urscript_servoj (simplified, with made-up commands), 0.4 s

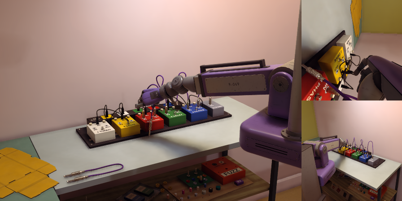R joints 0 77 13 40 -22 -108, 712 30 132, 68 -36 -64, 49 87 3, 31, tips 15 13 109, 15 82 110, 7 36 86, -9 31 77, -18 31 68. Torso joints 704. Base. Camera -451 1340 797, 61 -71 -34, -76 -65 -2
servoj([0.0015, 1.3365, 0.013, 0.6964, -0.3793, -1.8836])
rq_move(169)
set_thumb([0.015, 0.013, 0.109])
set_index([0.015, 0.082, 0.110])
set_middle([0.007, 0.036, 0.086])
set_ring([-0.009, 0.031, 0.077])
set_little([-0.018, 0.031, 0.068])
set_torso([0.704])
set_base([0.000, 0.000, 0.0000])

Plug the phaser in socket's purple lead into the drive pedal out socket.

servoj([0.0356, 1.2891, 0.012, 0.9694, -0.4226, -2.2284])
rq_move(168)
set_index([0.015, 0.083, 0.110])
set_middle([0.007, 0.037, 0.087])
set_ring([-0.009, 0.031, 0.078])
set_little([-0.018, 0.033, 0.070])
